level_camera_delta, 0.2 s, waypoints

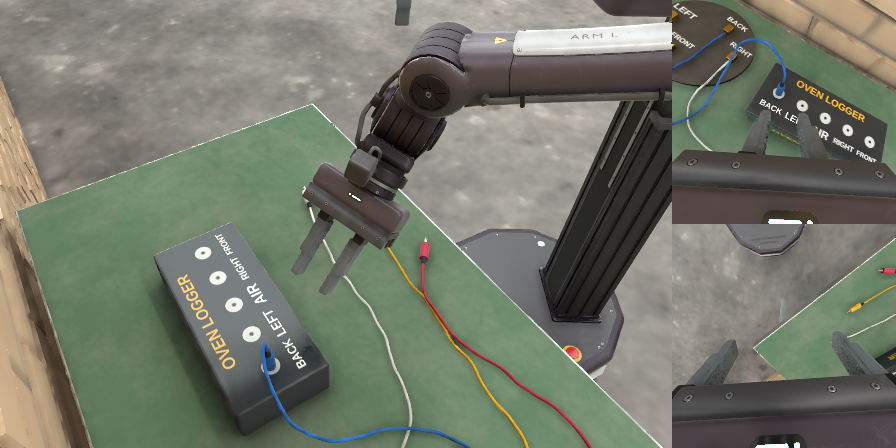R 102 396 844, 0 100 0, -4 0 -100, 110. L -24 516 393, -50 72 -48, -79 -16 59, 31. Camera 683, 0 74 68, 100 0 0

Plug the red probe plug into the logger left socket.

R500500500 L517494516518497493500
